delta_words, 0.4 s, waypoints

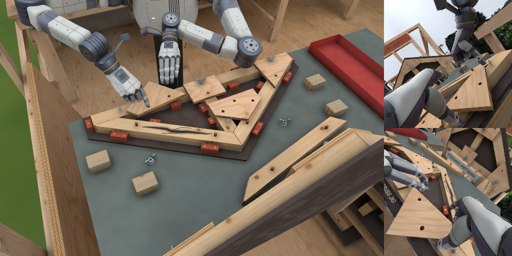R -186 720 677, 11 98 13, 75 1 -66, 59, tips 15 -4 124, 15 97 126, 6 44 74, -10 41 66, -22 39 59. L -92 716 773, 0 82 -57, 0 57 82, 96, tips 15 12 123, 21 -106 124, 4 -104 125, -13 -101 123, -28 -101 104. Camera 817, 1 80 60, 100 -1 0

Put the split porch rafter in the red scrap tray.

R left 15 up 8 away 9 cw 1 open 1t500499500i500500500m500500499r500500498l500500499 L right 3 down 1 near 21 tipaway 4 cw 1 tipleft 1 close 15t500490501i500512501m500511500r500508499l500505502
